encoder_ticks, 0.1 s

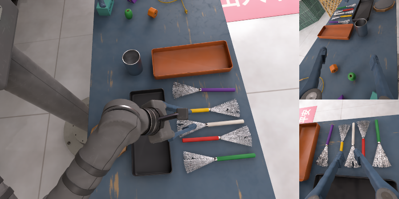R joints 28 53 -31 117 -164 84 14, 594 -295 914, 65 12 -75, 11 -99 -7, 28. L joints -12 71 2 130 113 -52 124, 423 228 964, 38 -74 -56, -89 -13 -44, 124. Camera 518 -441 1484, -5 38 -93, 98 -14 -11
2372,2650,1690,3384,183,3006,2205,28,1907,2857,2070,3528,3336,1455,3460,124

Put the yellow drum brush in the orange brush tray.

2587,2630,1446,3312,165,3078,2329,28,1905,2856,2072,3527,3338,1455,3457,124
